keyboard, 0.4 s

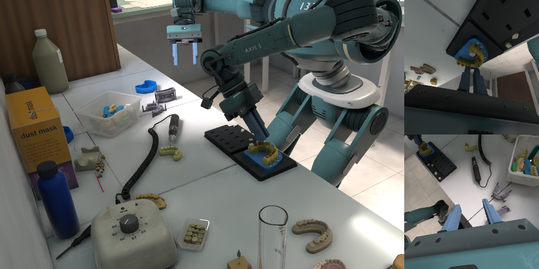R -76 373 1132, -1 77 -63, -100 0 1, 50. L 117 441 760, 48 82 -31, 55 0 83, 9. Base. Camera 515, -3 49 87, 100 6 0

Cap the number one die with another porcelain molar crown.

L> d2 r3 s29 e18 x3
